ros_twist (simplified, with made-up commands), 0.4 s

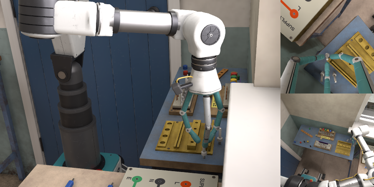R 590 -455 57, 0 0 -100, -26 97 0, 18, tips 0 -15 199, 13 8 199, -14 8 200. Base. Camera 668 -1287 569, -25 88 -41, 97 25 -7

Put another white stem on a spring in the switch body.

twist: {linear: {x: -0.001, y: 0.001, z: -0.034}, angular: {x: 0.00, y: 0.00, z: 0.00}}
gripper: {position: 0.018}
thumb: {thumb_x: 0.000, thumb_y: 0.000, thumb_z: 0.000}
index: {index_x: 0.000, index_y: 0.000, index_z: 0.000}
middle: {middle_x: 0.000, middle_y: 0.000, middle_z: 0.000}
cmd_vel: {linear: {x: 0.000, y: 0.000}, angular: {z: 0.000}}
